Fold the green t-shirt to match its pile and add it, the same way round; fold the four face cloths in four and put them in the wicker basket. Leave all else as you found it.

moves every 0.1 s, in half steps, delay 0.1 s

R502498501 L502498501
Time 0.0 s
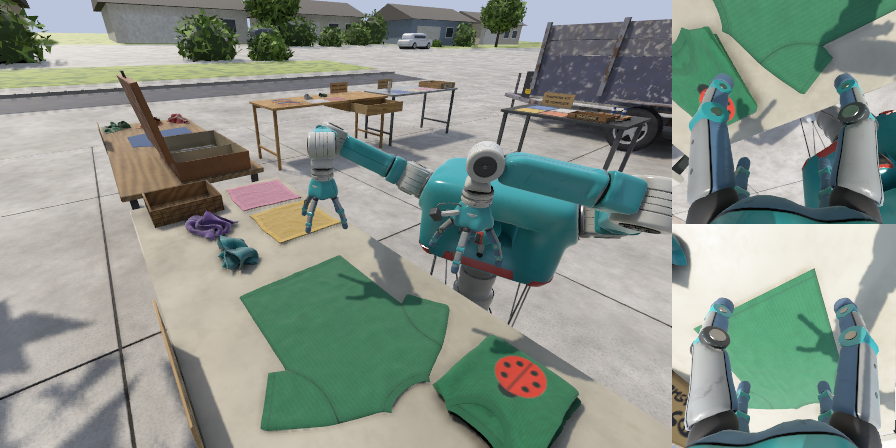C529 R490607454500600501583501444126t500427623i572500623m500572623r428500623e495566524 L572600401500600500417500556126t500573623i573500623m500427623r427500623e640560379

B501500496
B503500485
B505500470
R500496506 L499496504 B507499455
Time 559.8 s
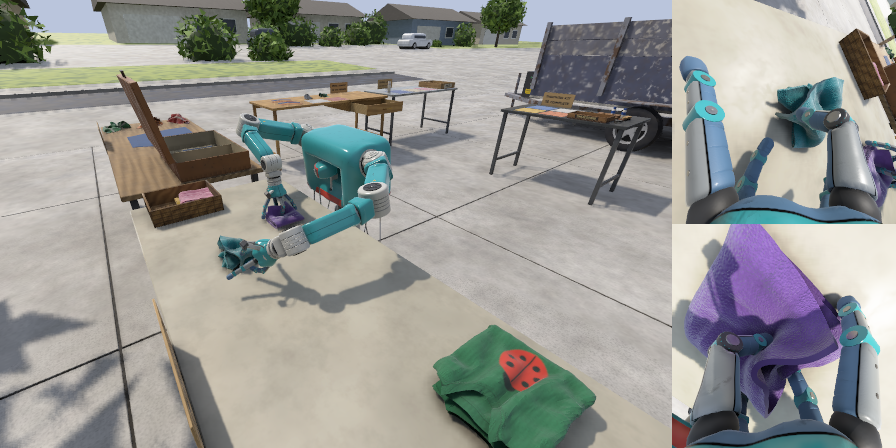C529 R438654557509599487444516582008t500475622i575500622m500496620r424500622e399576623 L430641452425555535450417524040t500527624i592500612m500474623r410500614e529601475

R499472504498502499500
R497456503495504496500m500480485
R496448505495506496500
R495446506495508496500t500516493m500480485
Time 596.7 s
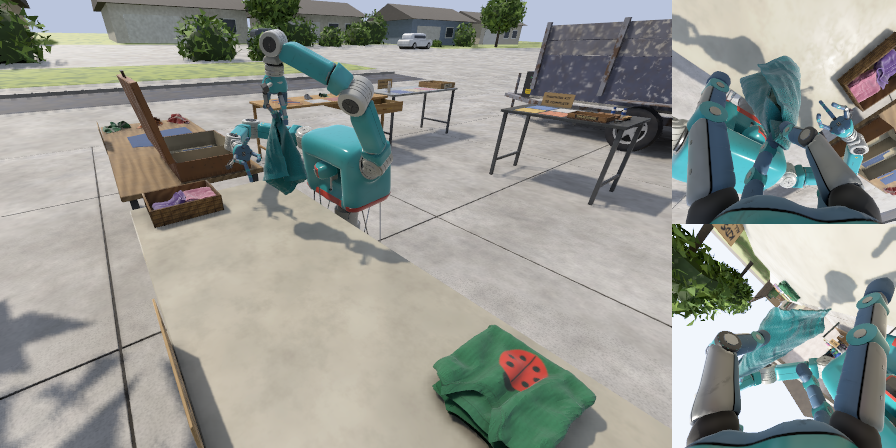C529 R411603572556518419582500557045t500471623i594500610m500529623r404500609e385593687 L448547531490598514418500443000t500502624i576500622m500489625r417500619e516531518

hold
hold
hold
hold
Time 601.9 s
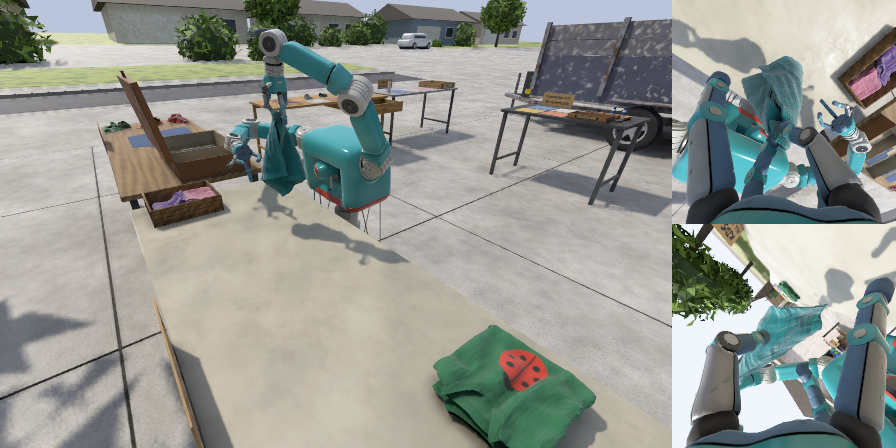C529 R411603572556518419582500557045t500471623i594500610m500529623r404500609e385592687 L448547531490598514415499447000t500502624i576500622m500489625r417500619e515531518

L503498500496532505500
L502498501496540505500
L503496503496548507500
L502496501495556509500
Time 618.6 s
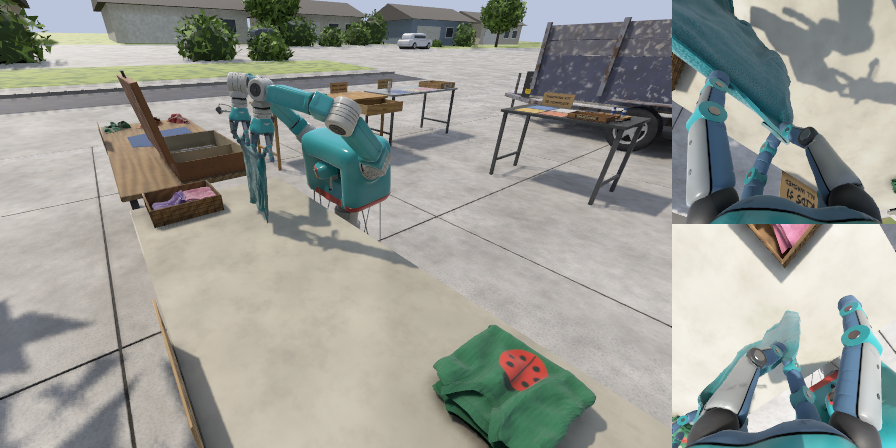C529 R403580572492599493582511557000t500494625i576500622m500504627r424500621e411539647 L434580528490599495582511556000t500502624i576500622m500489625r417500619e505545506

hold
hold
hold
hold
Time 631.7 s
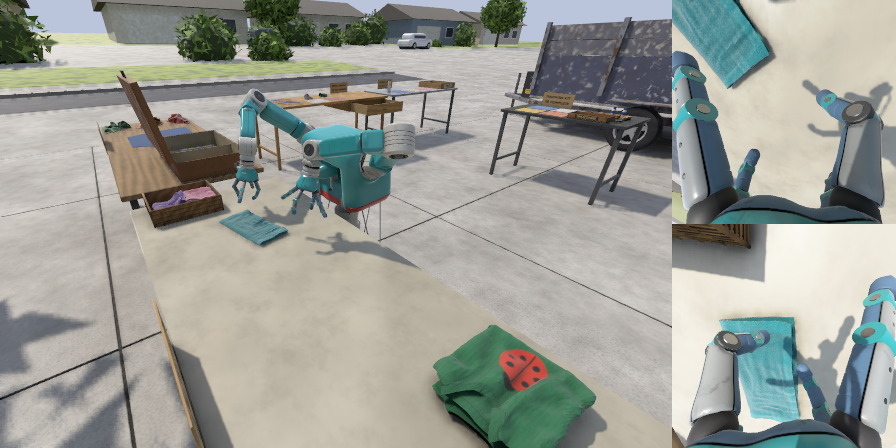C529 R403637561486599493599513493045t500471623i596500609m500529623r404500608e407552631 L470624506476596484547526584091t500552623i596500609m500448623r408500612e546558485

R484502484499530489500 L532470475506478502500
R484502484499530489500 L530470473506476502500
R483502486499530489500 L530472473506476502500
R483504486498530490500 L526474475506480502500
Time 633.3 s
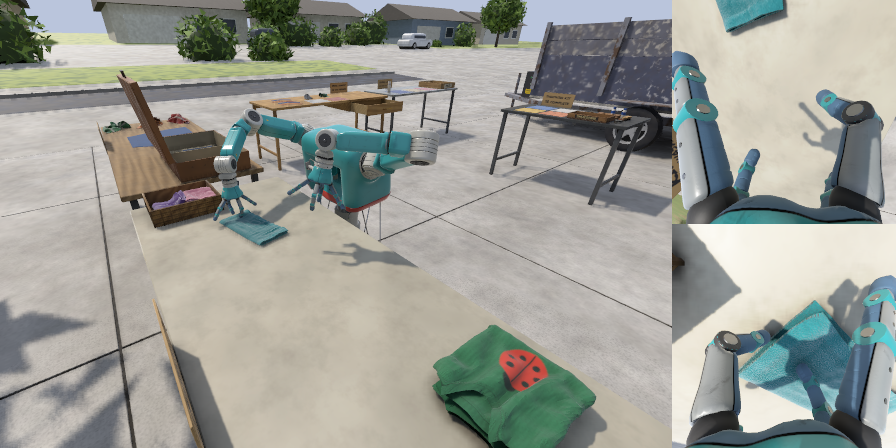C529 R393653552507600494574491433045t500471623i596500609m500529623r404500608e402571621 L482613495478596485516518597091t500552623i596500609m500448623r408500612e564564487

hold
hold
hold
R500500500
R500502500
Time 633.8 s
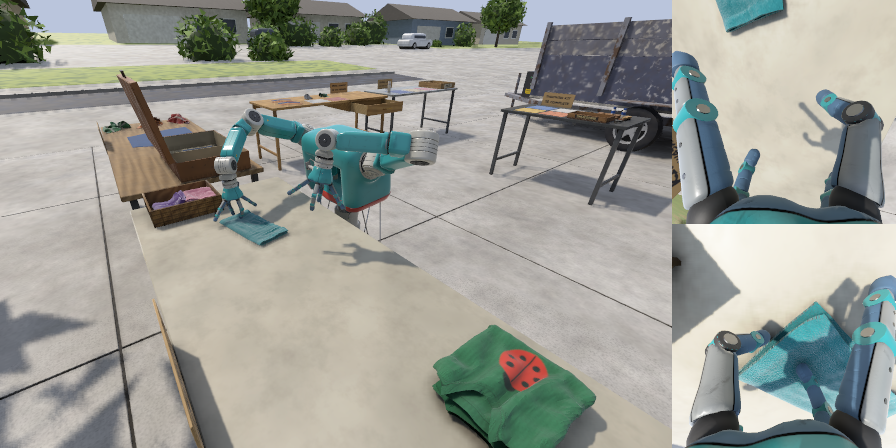C529 R393654552506600494574492433045t500471623i596500609m500529623r404500608e403571620 L482613495478596485516518597091t500552623i596500609m500448623r408500612e564564487

hold
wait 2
R502500501m500500501
hold
R502500501
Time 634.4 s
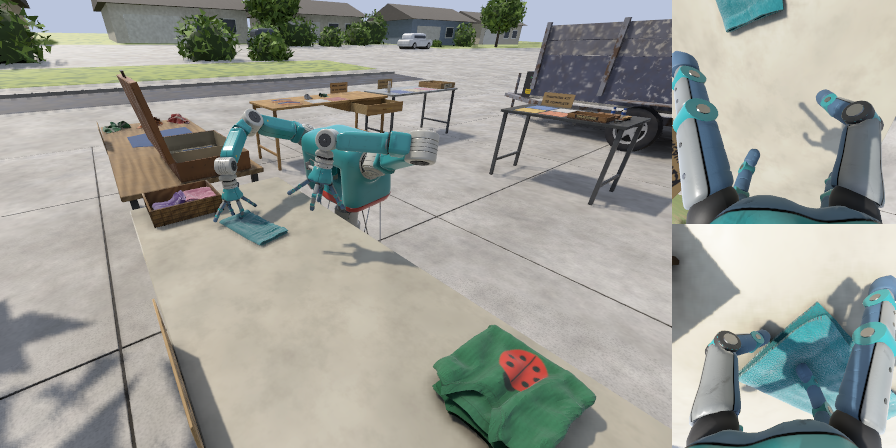C529 R393654552506600494574491433045t500471623i596500609m500529623r404500608e403571620 L482613495478596485516518597091t500552623i596500609m500448623r408500612e564564487

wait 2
Rt500504500m500495500
hold
Rt500504500m500495500
Rt500504500m500494500
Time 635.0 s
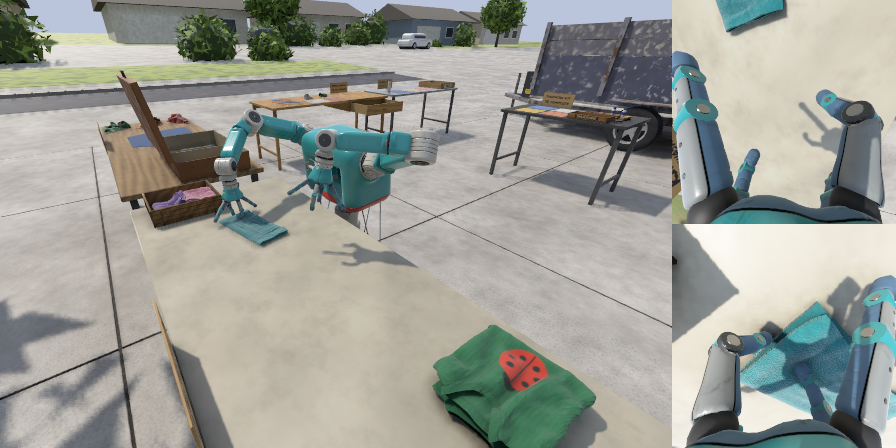C529 R393655552507600494574491433039t500474623i596500609m500526623r404500608e403571620 L482613495478596485516518597091t500552623i596500609m500448623r408500612e564564487

Rt500504500
Rt500504501m500494500
Rt500504500m500494499
Rt500505500m500494500
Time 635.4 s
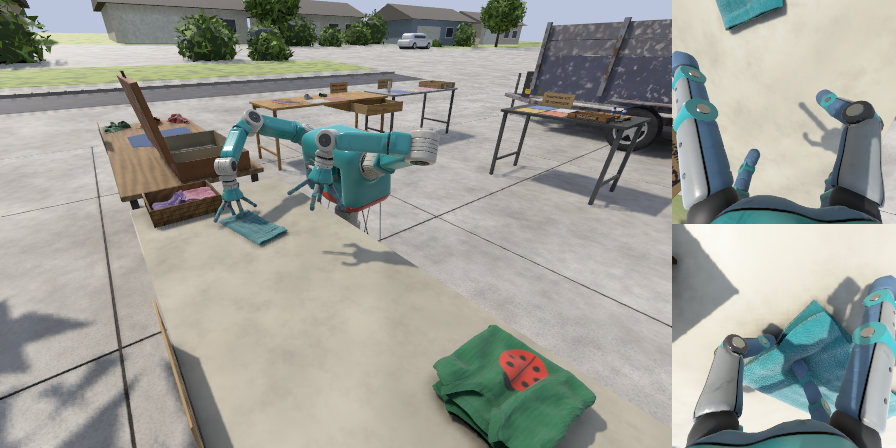C529 R393654552507600494574491433030t500478623i596500609m500522624r404500608e403571620 L482613495478596485516518597091t500552623i596500609m500448623r408500612e564564487

Rt500506500m500494500
Rt500505500m500495500
Rt500505500m500494500
Rt500506500m500494500
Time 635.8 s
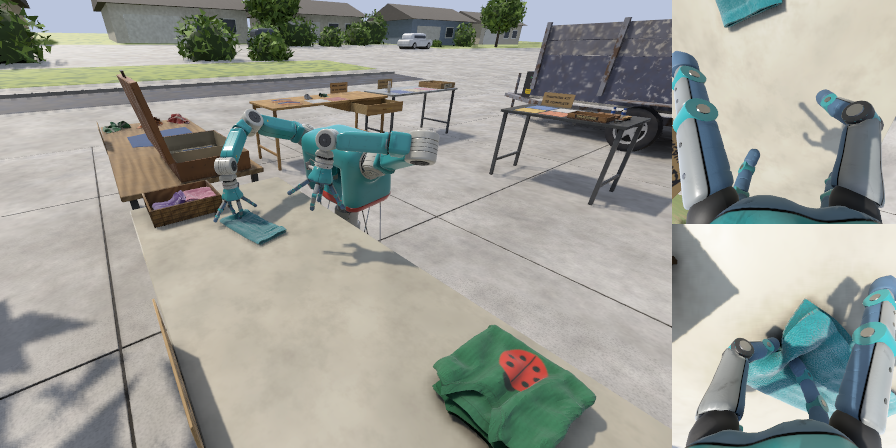C529 R393654552507600494574491433019t500484623i596500609m500517624r404500608e403571620 L482613495478596485516518597091t500552623i596500609m500448623r408500612e564564487

Rm500494500
Rt500506499m500493499
Rt500506499m500493499
Rt500506499m500498499
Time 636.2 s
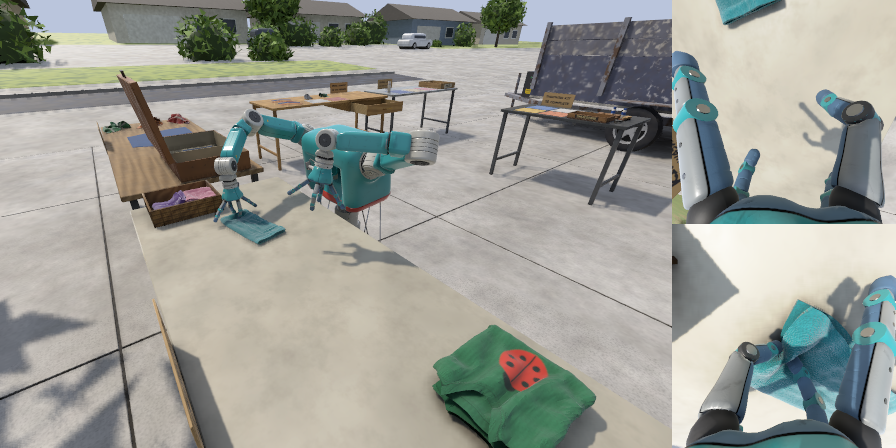C529 R393654551507600494574491433010t500490624i596500609m500513624r404500608e403571620 L482613495478596485516518597091t500552623i596500609m500448623r408500612e564564487

Rt500506499
Rt500507499
Rt500507496i499500501m500488495r501500501
Rt500512491i496500503m500478488r504500503
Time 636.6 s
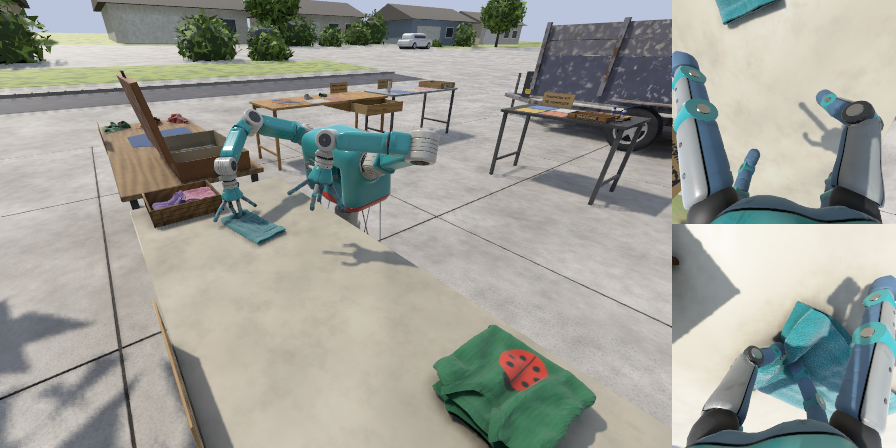C529 R393654552506600494574491433007t500493625i596500609m500514624r404500608e403571620 L482613495478596485516518597091t500552623i596500609m500448623r408500612e564564487

Rt500517487i495500504m500471482r505500504
Ri495500504r505500504
Ri495500504r505500504
Rt500516489i495500504r505500504
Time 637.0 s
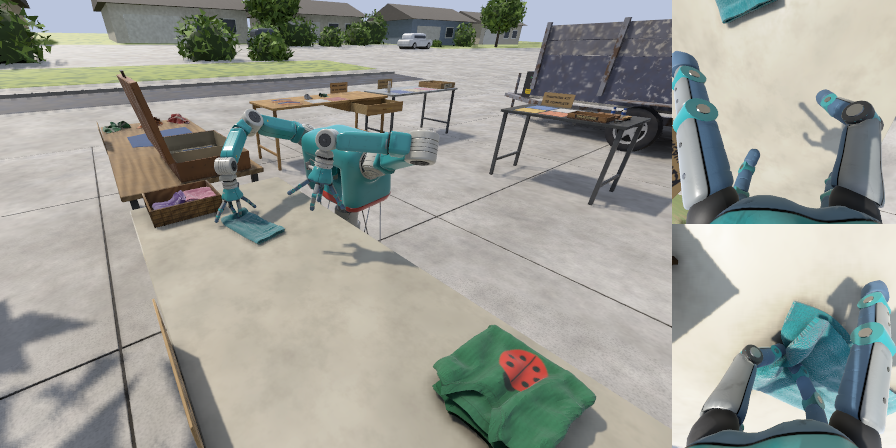C529 R393654552507600494574491433004t500494623i591500613m500511623r409500612e403571620 L482613495478596485516518597091t500552623i596500609m500448623r408500612e564564487

Ri494500504r506500504
Ri494500504r506500504
Ri494500504r506500504
Ri494500503r506500503
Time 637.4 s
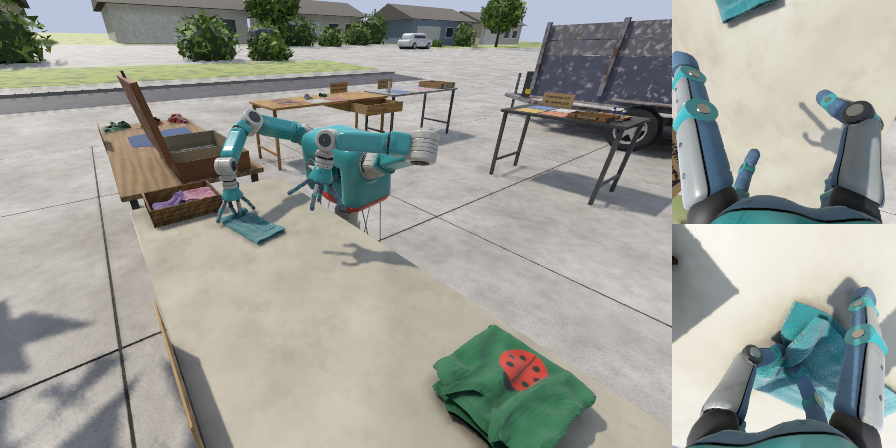C529 R393654552507600494574491433004t500494623i585500617m500511623r415500617e403571620 L482613495478596485516518597091t500552623i596500609m500448623r408500612e564564487

Rr506500503
Rr506500503
Ri496500502
Ri496500502r504500502
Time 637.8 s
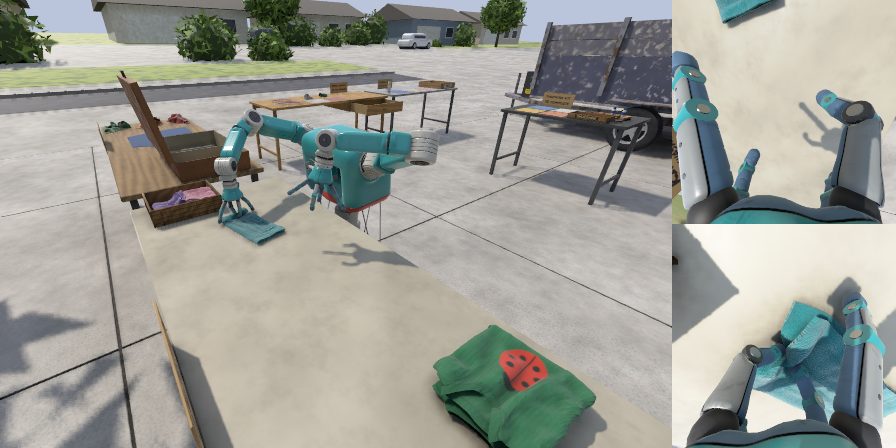C529 R393654552507600494574491433004t500494623i579500620m500511623r422500620e403571620 L482613495478596485516518597091t500552623i596500609m500448623r408500612e564564487

hold
hold
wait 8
R502490501
R503478500500498503500
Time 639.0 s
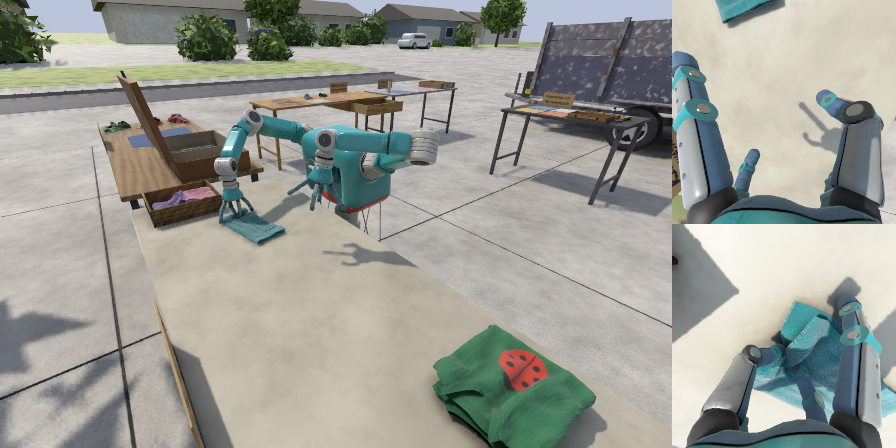C529 R393654552507600494574491433004t500494623i576500622m500511623r425500622e403571620 L482613495478596485516518597091t500552623i596500609m500448623r408500612e564564487

R506456500500496503500
R507438501500494503500
R507430504502488504500
R509426505502484504500
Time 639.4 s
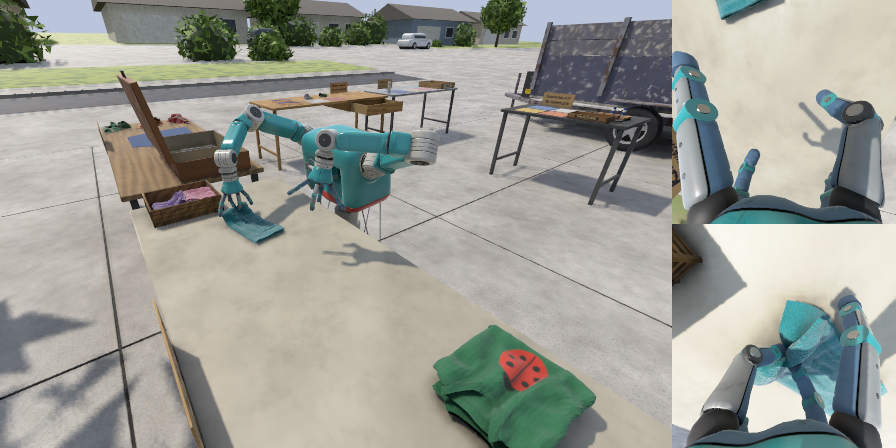C529 R394645552505600495576493436003t500494623i576500622m500511623r425500622e404567621 L482613495478596485516518597091t500552623i596500609m500448623r408500612e564564487

R510428506502482504500
R512434507502484504500
R510450506502488504500
R506468505502492501500
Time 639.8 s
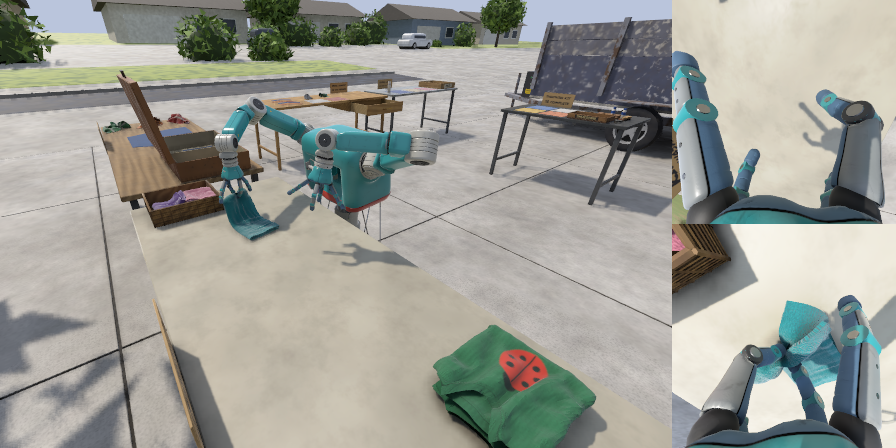C529 R396630553502600497584497445003t500494623i576500622m500510623r425500622e407559624 L482613495478596485516518597091t500552623i596500609m500448623r408500612e564564487

R505486504
R502494501500498500500
hold
hold
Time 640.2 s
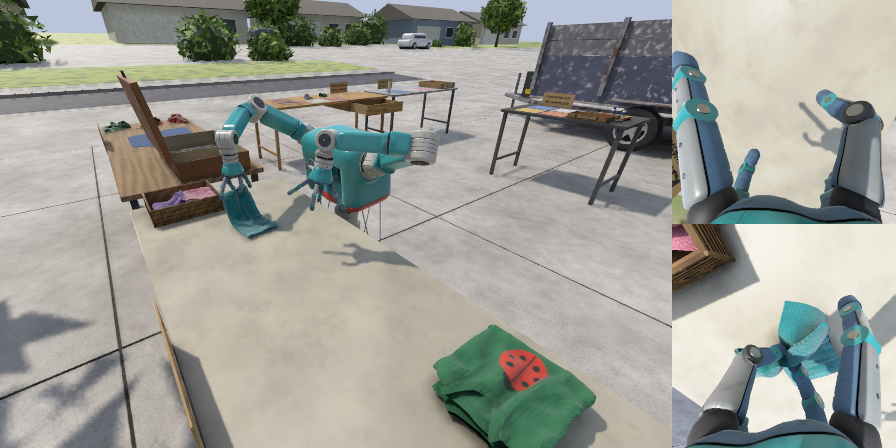C529 R396628553502600497585497448003t500494623i576500622m500510623r425500622e407557624 L482613495478596485516518597091t500552623i596500609m500448623r408500612e564564487

hold
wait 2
R503492503
R503486503500496500500
R505478504500494500500
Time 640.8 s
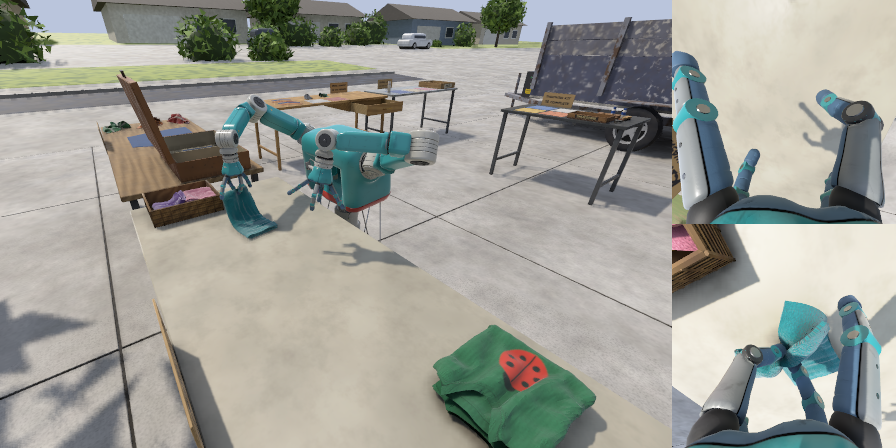C529 R396627553502600497585497448003t500494623i576500622m500510623r425500622e408557624 L482613495478596485516518597091t500552623i596500609m500448623r408500612e564564487

R506470505500492500500
R509462508502488501500
R509454511502484501500
R510444513500482503500
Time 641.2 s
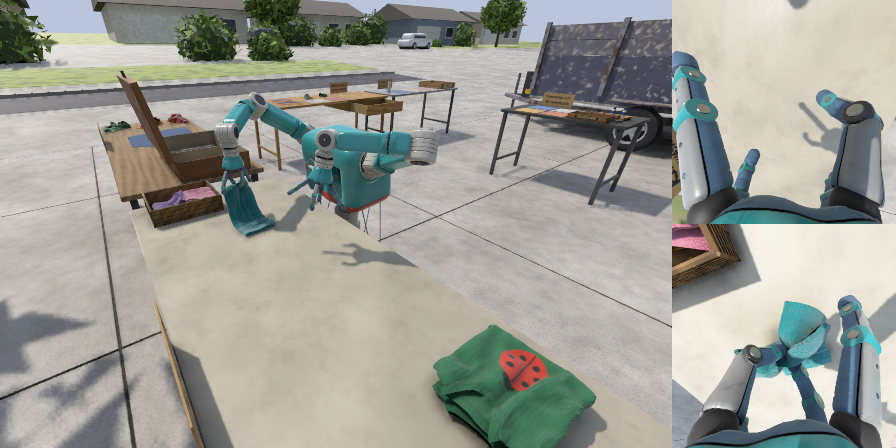C529 R398621554502600498589498455003t500494623i576500622m500510623r425500622e408555626 L482613495478596485516518597091t500552623i596500609m500448623r408500612e564564487

R511438517502478504500
R512434520503474503500
R512428523502472501500
R509426533502472501500
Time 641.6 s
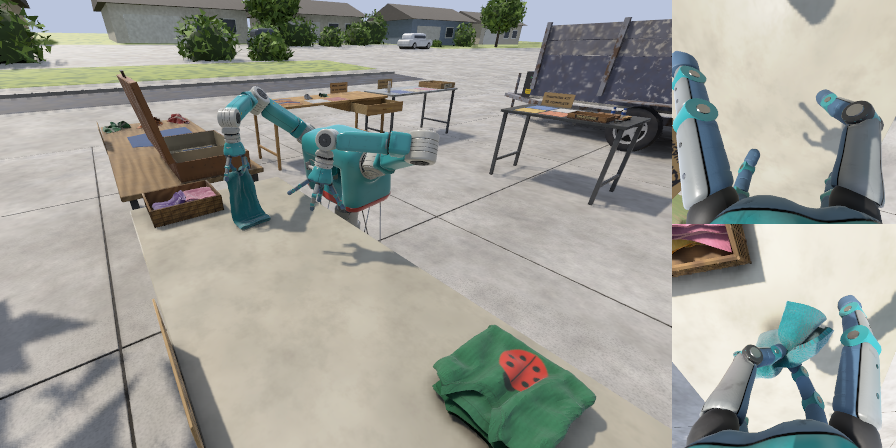C529 R400607558500600500596500471003t500494623i576500622m500510623r425500622e410549629 L482613495478596485516518597091t500552623i596500609m500448623r408500612e564564487

R506426542502470501500
R500430550500468500500
R495436556500468500500
R489450556500468500500
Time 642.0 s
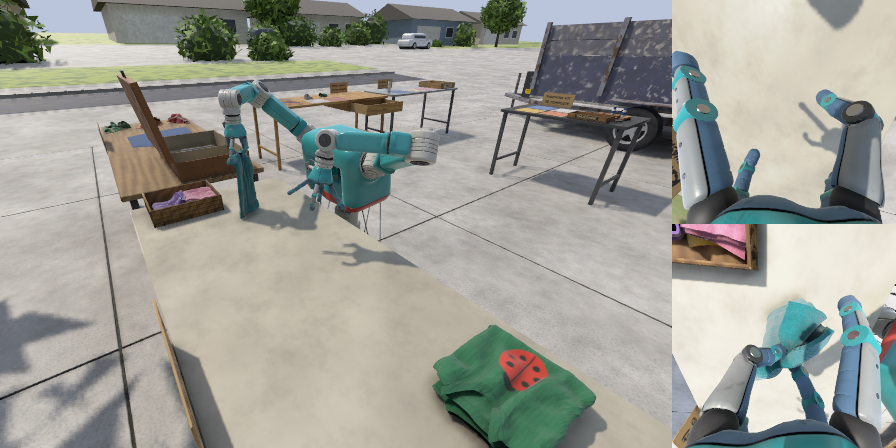C529 R400592568500600500600500494003t500494622i576500622m500510623r425500622e410544638 L482613495478596485516518597091t500552623i596500609m500448623r408500612e564564487

R485462555500468500500
R478472557502468501500
R473478561502468501500e489496553
R469484565500468500500
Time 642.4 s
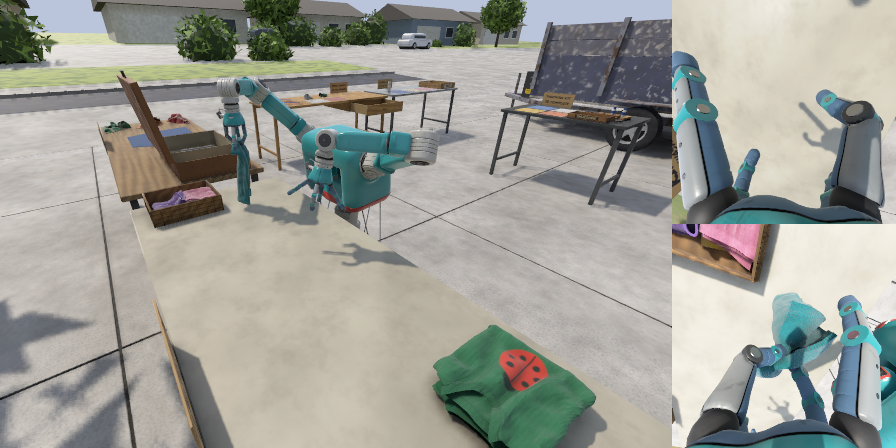C529 R396585580499600500598501518003t500494622i576500622m500510623r425500622e408542649 L482613495478597485516518597091t500552623i596500609m500448623r408500612e564564487

R466486565500468500500
R462492564502470501500
R459496562500474503500
R459500555499478504500
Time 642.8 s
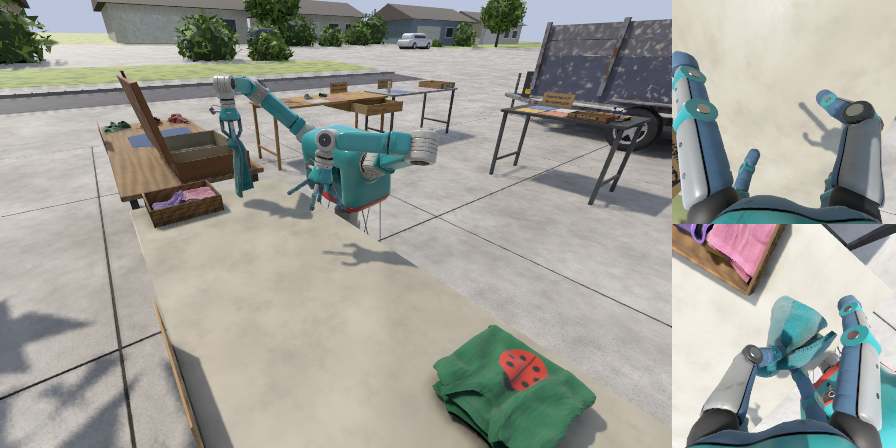C529 R388583594499600500591501540002t500495622i576500622m500510623r425500622e404543662 L482613495478597485516518597091t500552623i596500609m500448623r408500612e564564487

R460504547496482505500
R462508539496484505500
R466510531498488506500
R472508527499490504500
